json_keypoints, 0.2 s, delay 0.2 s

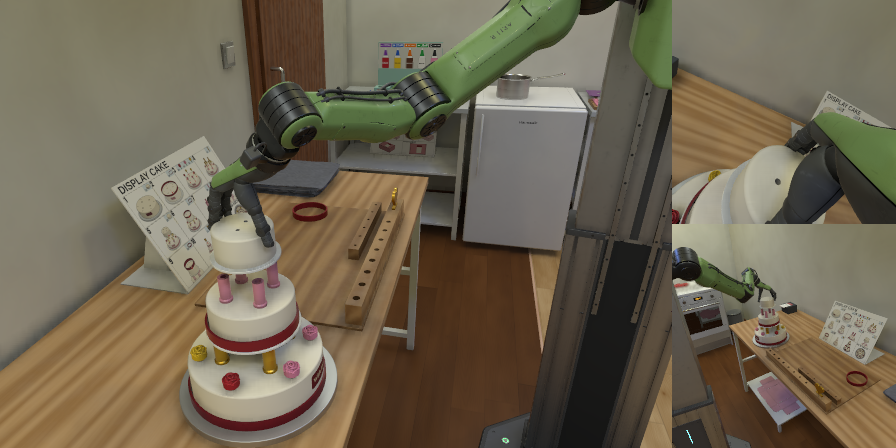R 487 -607 319, 0 -1 -100, -14 -99 1, 96, tips 14 -12 123, 21 102 125, 4 99 126, -13 97 121. Base. Camera 1059 -154 676, -81 -40 -44, -43 90 -3
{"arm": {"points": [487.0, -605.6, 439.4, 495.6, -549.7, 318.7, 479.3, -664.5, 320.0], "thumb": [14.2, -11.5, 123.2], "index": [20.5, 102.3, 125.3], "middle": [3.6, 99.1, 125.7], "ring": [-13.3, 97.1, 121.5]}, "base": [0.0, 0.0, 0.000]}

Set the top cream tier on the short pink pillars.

{"arm": {"points": [486.7, -605.3, 439.9, 494.5, -555.9, 319.4, 480.2, -657.4, 320.5], "thumb": [16.1, 34.8, 126.0], "index": [18.2, 78.9, 129.1], "middle": [4.4, 85.1, 124.8]}}
